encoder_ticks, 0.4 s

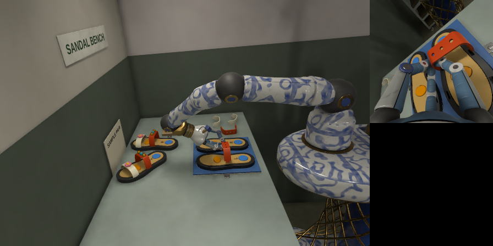R joints -5 75 -35 66 9 101 -50, 411 -151 83, -86 -8 -51, 45 35 -82, 0, tips 0 -7 146, 9 5 147, -6 4 146. Torso joints 571. Base. Camera 488 747 638, 8 -89 -44, -100 -4 -9
1986,2901,1648,2800,2148,3196,1479,0,0,-7,146,9,5,147,-6,4,146,571,0,0,2048

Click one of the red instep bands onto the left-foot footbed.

2002,2920,1654,2781,2172,3191,1507,7,1,6,138,-13,-9,130,12,-1,135,571,0,0,2048
